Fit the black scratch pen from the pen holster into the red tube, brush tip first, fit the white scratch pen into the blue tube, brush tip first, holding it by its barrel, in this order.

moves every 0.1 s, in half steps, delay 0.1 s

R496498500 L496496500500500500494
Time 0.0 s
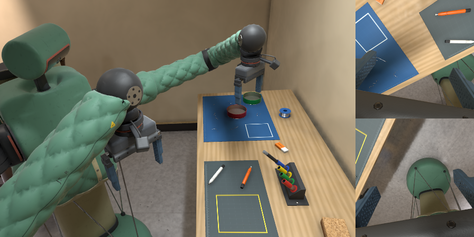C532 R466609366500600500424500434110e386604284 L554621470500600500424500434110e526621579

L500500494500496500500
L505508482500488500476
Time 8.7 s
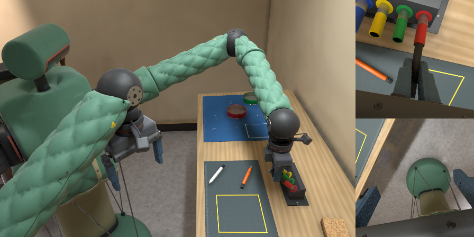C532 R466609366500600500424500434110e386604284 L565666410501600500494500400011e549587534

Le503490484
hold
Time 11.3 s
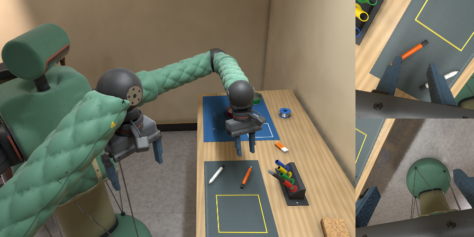C532 R466609366500600500424500434110e386605284 L544657433506596474402500480039e532622572

L449544545486570503500
L449546543486570503503
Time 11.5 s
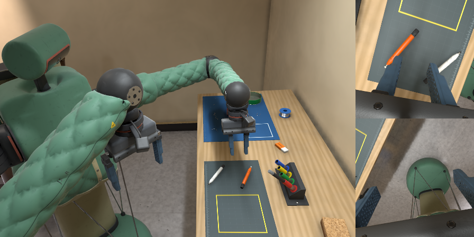C532 R466609366500600500424500434110e386605284 L538661438498595468400500506039e526633579

L452546541488564503500
L458542537490556505500
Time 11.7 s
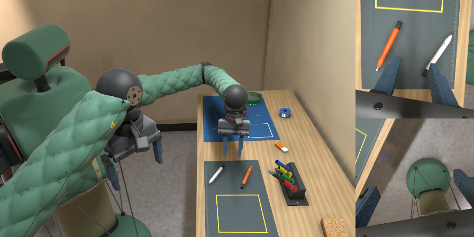C532 R466609366500600500424500434110e386605284 L533666443488593465405500531042e519642583

L472528526494538504500
L483514515496522502500
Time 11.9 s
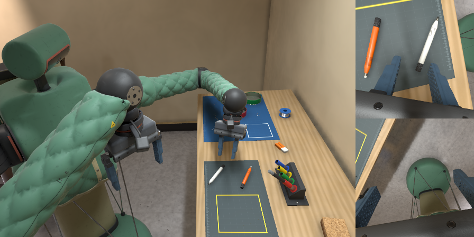C532 R466609366500600500424500434110e386605284 L529671447479591465414500551042e514649586

L490506507498512500500
L494500502
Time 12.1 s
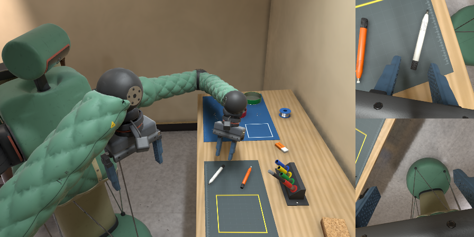C532 R466609366500600500424500434110e386605284 L527674449475590465419501559042e512652587

hold
hold
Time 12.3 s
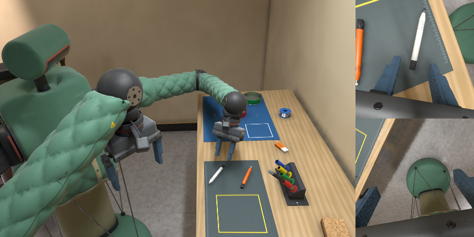C532 R466609366500600500424500434110e386605284 L527674449475590465420501560042e512652587

L494512496502500500496
L487528491502498500492e510480497
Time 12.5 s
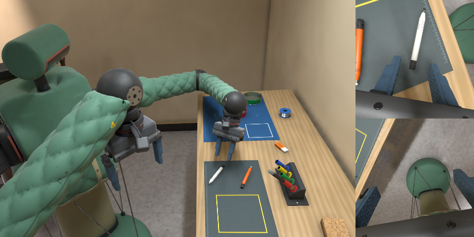C532 R466609366500600500424500434110e386605284 L527675449475591466420500560038e512652587

L483538485e510478499
L483544485
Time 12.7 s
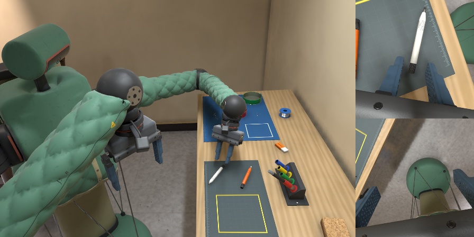C532 R466609366500600500424500434110e386605284 L525678447475591466420500559034e512651587

L487536487500500500500
L489524491
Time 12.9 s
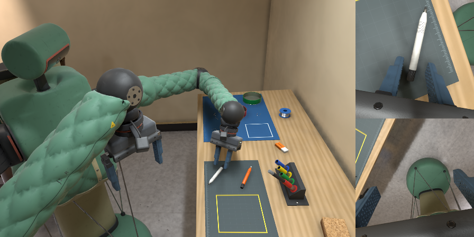C532 R466609366500600500424500434110e386605284 L524683446475591466419500559034e513649587

L494510494
L496500498
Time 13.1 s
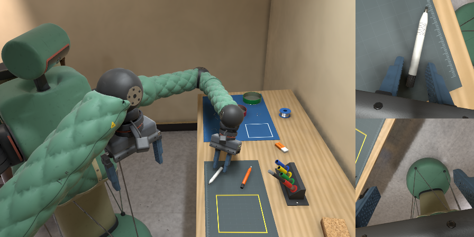C532 R466609366500600500424500434110e386605284 L523686445475591466419500559034e514648587

hold
hold
L498496502500500500467
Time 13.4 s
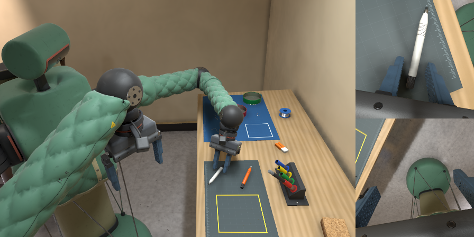C532 R466609366500600500424500434110e386605284 L523686445475591466419500559034e514648587

hold
hold
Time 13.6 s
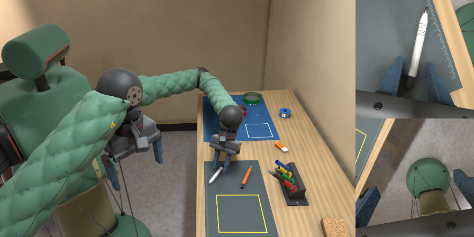C532 R466609366500600500424500434110e386605284 L523686445475591466419500559019e514649587

hold
L498494500
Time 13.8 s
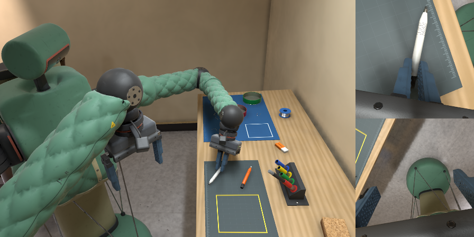C532 R466609366500600500424500434110e386605284 L523686445475591466419500559011e514649587

L500480498502496500500
L504462498504488498500
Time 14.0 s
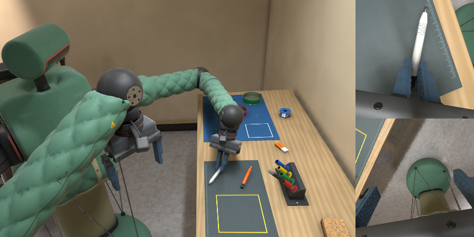C532 R466609366500600500424500434110e386605284 L523685445475591466419499558011e514648586

L514442495510472493500
L524430493515456491500
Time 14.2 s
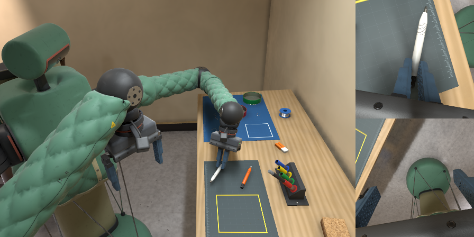C532 R466609366500600500424500434110e386605284 L524681444478592467416499554011e515648586

L531432490520442493500
L535446490522436493500
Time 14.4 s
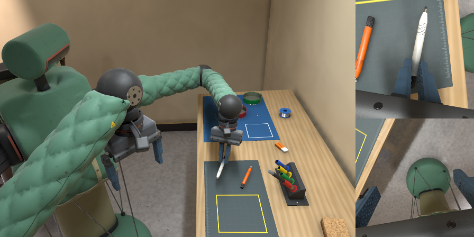C532 R466609366500600500424500434110e386605284 L528673444487594469407499537011e518644584

L536452492524434495500
L534454494526434498500
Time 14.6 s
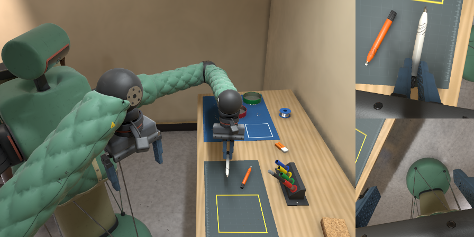C532 R466609366500600500424500434110e386605284 L532668442496597475401499513011e523638581

L532456494526432502500
L530458492524432505500
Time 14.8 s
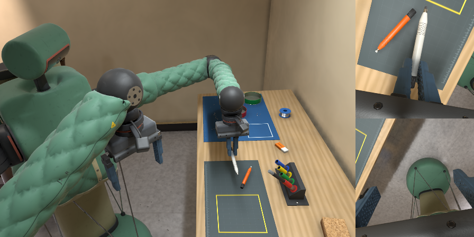C532 R466609366500600500424500434110e386605284 L536664442501599484401499488011e528629576

L530458492522432507500
L528462494523432511500
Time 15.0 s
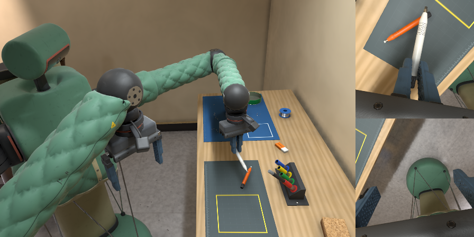C532 R466609366500600500424500434110e386605284 L539659441502600494407499463011e533620571

L524468493521434513500e531434450
L523468491519432515500
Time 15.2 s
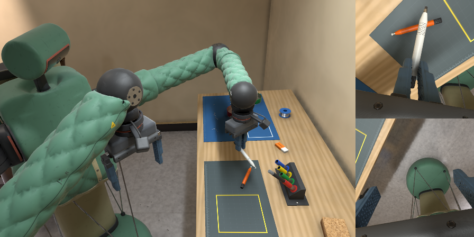C532 R466609366500600500424500434110e386605284 L543655440497600503423499437011e538609564

L523472491517432519500
L523474489515434521500
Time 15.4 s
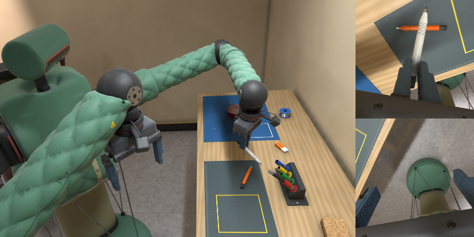C532 R466609366500600500424500434110e386605284 L546652439488599508442500419011e540604560

L523476487511434521500
L523480487507436520500
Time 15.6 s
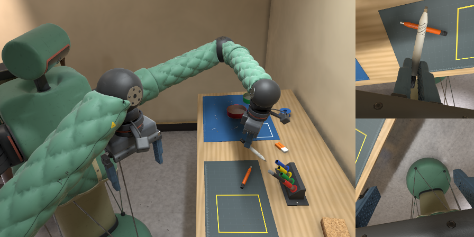C532 R466609366500600500424500435110e386605284 L548651438480598509457500410011e540602558

L531494488505446518500
L535508490503462514500
